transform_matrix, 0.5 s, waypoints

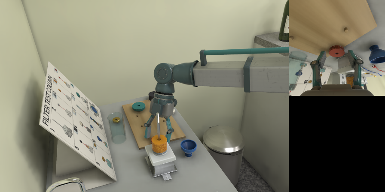R 481 573 30, -29 30 -91, -71 -70 0, 64. Camera -158 760 600, 84 -20 -51, -28 -96 -8
matrix: 0.639 -0.711 -0.295 0.481 -0.644 -0.703 0.300 0.573 -0.421 -0.002 -0.907 0.030; gripper: 0.064

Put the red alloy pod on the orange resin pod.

matrix: 0.638 -0.712 -0.294 0.481 -0.645 -0.703 0.300 0.573 -0.420 -0.002 -0.907 0.029; gripper: 0.033
